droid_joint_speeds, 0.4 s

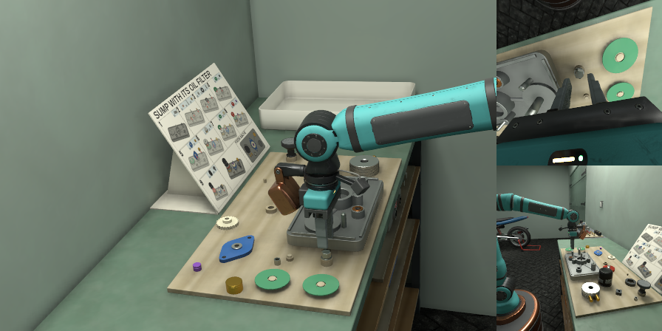R joints 4 -7 110 0 78 3, 575 -36 76, 0 0 -100, 13 99 0, 31. Camera 385 1150 788, 25 -88 -41, -97 -23 -10

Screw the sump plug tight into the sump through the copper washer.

[0.00, 0.01, 0.05, 0.00, -0.05, -0.05, 0.72]
